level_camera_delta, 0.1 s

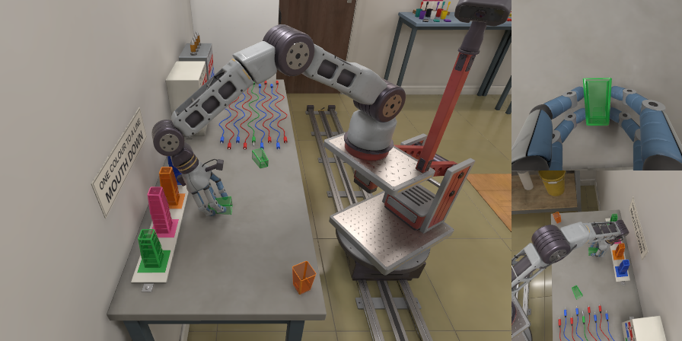R -112 654 692, 44 90 -1, -2 0 -100, 34, tips 19 -24 147, 18 27 147, -18 24 147, -18 -22 147. Base. Camera 680, 0 61 79, 100 0 0

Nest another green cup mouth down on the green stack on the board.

R500499500500500500485t500507498i500492498m500492498r500506498 B500500500
